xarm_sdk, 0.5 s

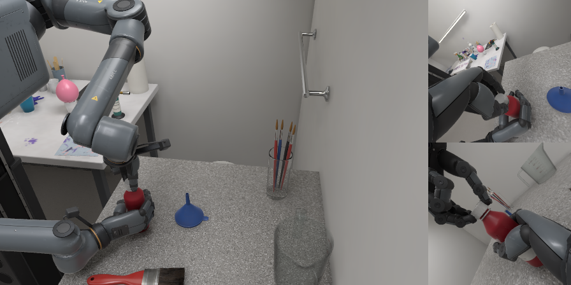R 406 -31 76, -3 100 -4, 100 3 0, 1, tips 17 35 121, 25 58 122, 6 49 121, -13 54 120. L 409 -69 162, 0 1 -100, 54 -84 -1, 21, tips 17 -26 124, 25 -63 124, 6 -64 124, -14 -42 56. Camera 731 -657 711, -16 81 -57, 98 17 -3
right.set_servo_cartesian([406.4, -31.0, 76.1, -177.2, -87.7, 88.6])
right.set_gripper_position(13)
right.move_thumb(17.3, 35.3, 120.8)
right.move_index(24.5, 57.8, 122.2)
right.move_middle(5.6, 48.6, 121.0)
right.move_ring(-13.2, 53.5, 120.2)
left.set_servo_cartesian([408.8, -69.1, 161.9, -179.3, -0.1, 33.0])
left.set_gripper_position(186)
left.move_thumb(17.1, -25.8, 123.5)
left.move_index(24.9, -62.7, 124.4)
left.move_middle(5.6, -63.8, 124.2)
left.move_ring(-13.5, -42.3, 56.3)

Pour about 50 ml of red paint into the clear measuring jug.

right.set_servo_cartesian([407.1, -31.7, 76.1, -176.7, -87.8, 88.2])
right.set_gripper_position(0)
right.move_thumb(19.2, 54.6, 113.5)
right.move_index(23.8, 48.4, 119.0)
right.move_middle(5.6, 47.6, 120.4)
right.move_ring(-13.0, 49.6, 118.7)
left.set_servo_cartesian([409.0, -69.6, 162.0, -179.3, -0.1, 35.1])
left.set_gripper_position(54)
left.move_thumb(21.2, -55.7, 112.4)
left.move_index(24.0, -47.6, 118.8)
left.move_middle(5.6, -50.1, 117.5)
left.move_ring(-13.4, -42.3, 56.2)
